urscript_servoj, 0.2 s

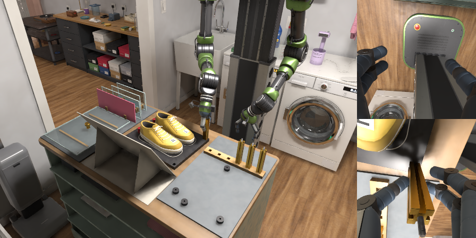R joints -36 -4 97 -12 -59 -157, 419 6 954, -8 0 -100, -96 -28 7, 23, tips 0 -19 145, 12 27 146, -12 16 146. L joints -5 -34 95 45 -65 75, 186 141 827, 0 0 -100, 0 -100 0, 83, tips 0 51 145, 12 -49 147, -12 -50 146. Torso joints 839. Base. Camera 1414 562 1748, -67 -49 -55, -59 81 0
servoj([-0.6225, -0.0715, 1.6898, -0.2113, -1.0262, -2.7406]) # right
rq_move(208) # right
set_thumb([0.000, -0.019, 0.145]) # right
set_index([0.012, 0.027, 0.146]) # right
set_middle([-0.012, 0.016, 0.146]) # right
servoj([-0.0928, -0.5866, 1.6588, 0.7782, -1.1404, 1.3015]) # left
rq_move(86) # left
set_thumb([0.000, 0.051, 0.145]) # left
set_index([0.012, -0.049, 0.147]) # left
set_middle([-0.012, -0.050, 0.146]) # left
set_torso([0.839])
set_base([0.000, 0.000, 0.0000])

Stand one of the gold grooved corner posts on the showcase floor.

servoj([-0.6218, -0.0722, 1.6936, -0.2105, -1.0293, -2.7423]) # right
rq_move(195) # right
set_thumb([0.000, -0.022, 0.145]) # right
set_index([0.012, 0.032, 0.146]) # right
set_middle([-0.012, 0.020, 0.146]) # right
set_base([0.000, 0.000, -0.0001])
